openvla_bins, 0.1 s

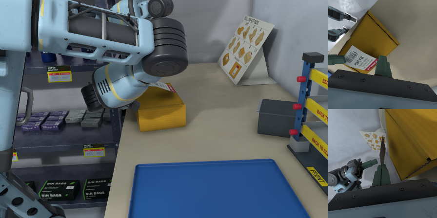R -65 -82 990, 61 -23 76, -12 92 37, 0. L -1 -157 1079, 5 91 40, 75 -30 59, 0. Base. Camera 454, -5 -92 -40

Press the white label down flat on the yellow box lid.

127 134 131 128 126 127 0 128 128 128 128 128 128 0 128 128 128
